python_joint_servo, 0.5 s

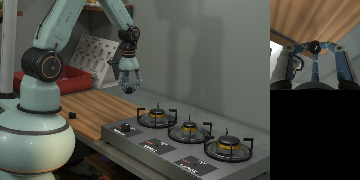R joints -7 19 116 -1 38 3, 413 54 159, 0 1 -100, 100 8 0, 27, tips 0 -21 144, 19 11 144, -18 12 144. Torso joints 276. Base. Camera -638 -1339 673, 59 75 -29, 79 -61 1
arm.servo_j([-0.121, 0.324, 2.024, -0.016, 0.656, 0.055])
arm.gripper.move(0.027)
arm.move_thumb(0.000, -0.021, 0.144)
arm.move_index(0.019, 0.011, 0.144)
arm.move_middle(-0.018, 0.012, 0.144)
torso.move(0.276)
base.move(0.000, 0.000, 0.000)

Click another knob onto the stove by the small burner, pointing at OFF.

arm.servo_j([0.224, 0.195, 2.192, 0.059, 0.630, 0.224])
arm.gripper.move(0.033)
arm.move_thumb(0.000, 0.015, 0.117)
arm.move_index(-0.025, -0.015, 0.099)
arm.move_middle(0.025, -0.015, 0.098)
